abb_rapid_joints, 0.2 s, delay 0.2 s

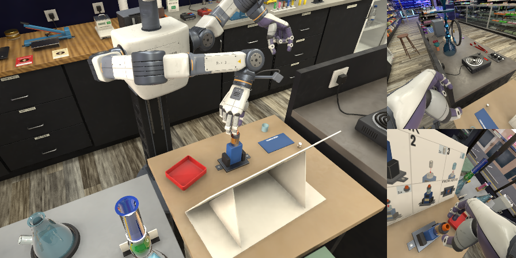R joints 109 -6 -102 75 89 -112 139, 532 48 173, 0 -1 -100, 43 -90 0, 41, tips 15 19 124, 24 74 125, 7 75 125, -10 40 66, -21 39 60. L joints 8 123 24 134 89 -88 135, 420 349 330, 48 -13 -87, -27 -96 0, 31, tips 15 -15 125, 15 -79 125, 6 -43 75, -10 -40 66, -21 -39 60. Torso joints 658. Base. Camera 1040 -432 743, -66 40 -64, 55 84 -4
T_ROB_R: MoveAbsJ [108.9,-6.0,-101.6,75.4,88.6,-111.8,139.3], vmax, fine, tool0;
T_ROB_R: g_MoveTo 40.6;
T_ROB_R: Set_thumb [15.2,19.3,124.2];
T_ROB_R: Set_index [23.7,74.3,125.1];
T_ROB_R: Set_middle [6.6,75.3,124.9];
T_ROB_R: Set_ring [-10.1,40.1,66.0];
T_ROB_R: Set_little [-21.1,39.0,59.5];
T_ROB_L: MoveAbsJ [8.2,122.8,23.8,134.2,88.9,-87.6,134.7], vmax, fine, tool0;
T_ROB_L: g_MoveTo 30.8;
T_ROB_L: Set_thumb [15.3,-15.3,124.6];
T_ROB_L: Set_index [15.4,-78.7,125.1];
T_ROB_L: Set_middle [5.9,-43.4,74.6];
T_ROB_L: Set_ring [-9.8,-39.9,65.7];
T_ROB_L: Set_little [-20.7,-39.3,59.6];
Set_torso [658.1];
Set_base [0.0,0.0,0.0];

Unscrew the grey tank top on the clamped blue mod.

T_ROB_R: MoveAbsJ [104.5,-5.6,-100.7,76.2,84.6,-112.0,140.8], vmax, fine, tool0;
T_ROB_R: g_MoveTo 30.4;
T_ROB_R: Set_thumb [14.8,20.6,124.3];
T_ROB_R: Set_index [24.2,73.4,125.6];
T_ROB_R: Set_middle [6.0,73.6,125.4];
T_ROB_R: Set_ring [-9.9,40.0,65.9];
T_ROB_R: Set_little [-21.4,39.0,59.4];
T_ROB_L: MoveAbsJ [8.2,122.7,23.8,134.2,88.9,-87.6,134.7], vmax, fine, tool0;
T_ROB_L: g_MoveTo 30.7;
T_ROB_L: Set_thumb [15.1,-14.6,124.5];
T_ROB_L: Set_index [15.4,-78.8,125.1];
T_ROB_L: Set_middle [5.9,-43.3,74.6];
T_ROB_L: Set_ring [-9.8,-39.9,65.6];
T_ROB_L: Set_little [-20.3,-39.3,59.9];
Set_base [0.1,0.2,0.0];
